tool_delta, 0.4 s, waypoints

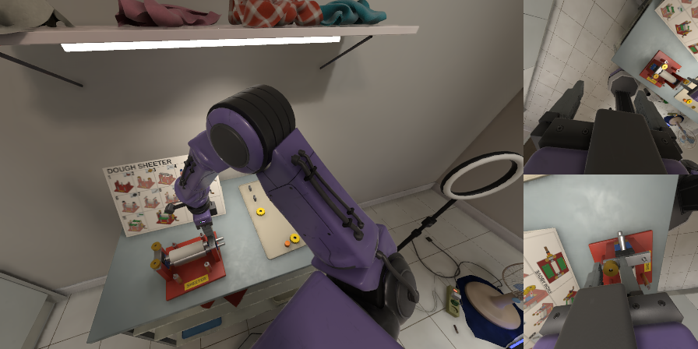R -193 565 341, 1 100 0, 35 0 -94, 33. L -559 243 83, 0 100 0, 74 0 67, 94. Base. Head -42 42. Camera 718, 0 67 74, 100 0 0

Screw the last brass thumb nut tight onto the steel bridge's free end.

R513503463500500494500 L500500500 B500500500 E500500
